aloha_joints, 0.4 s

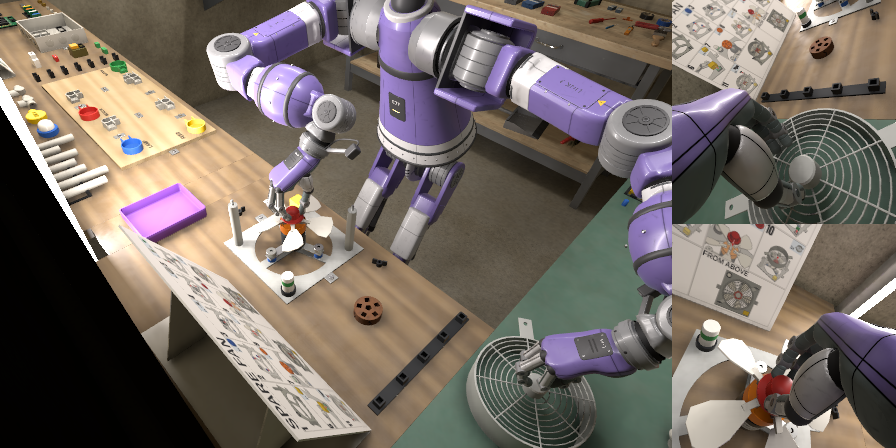R joints 99 13 -94 115 44 -104 116, 423 44 115, -1 3 -100, 96 -29 -2, 19, tips 19 29 124, 25 63 125, 6 65 125, -10 43 56. L joints 128 85 -133 52 147 -72 -99, 366 597 102, 0 0 -100, -64 77 0, 43, tips 15 -18 125, 23 -75 125, 6 -76 125, -10 -40 66. Torso joints 472. Base. Camera 841 566 727, -52 -49 -70, -72 70 4
[2.228, 1.477, -2.326, 0.914, 2.572, -1.255, -1.736, 0.45, 0.015, -0.018, 0.125, 0.023, -0.075, 0.125, 0.006, -0.076, 0.125, -0.010, -0.040, 0.066, 1.733, 0.225, -1.647, 2.002, 0.771, -1.819, 2.022, 0.20, 0.019, 0.029, 0.124, 0.025, 0.063, 0.125, 0.006, 0.065, 0.125, -0.010, 0.043, 0.056, 0.472, 0.000, 0.000, 0.000]

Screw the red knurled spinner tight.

[2.244, 1.489, -2.323, 0.931, 2.551, -1.254, -1.723, 0.44, 0.015, -0.017, 0.125, 0.023, -0.075, 0.125, 0.006, -0.076, 0.125, -0.010, -0.040, 0.066, 1.865, 0.021, -1.751, 1.721, 1.173, -1.965, 2.634, 0.05, 0.017, 0.057, 0.113, 0.021, 0.050, 0.120, 0.005, 0.050, 0.118, -0.010, 0.043, 0.056, 0.472, 0.000, 0.000, 0.000]
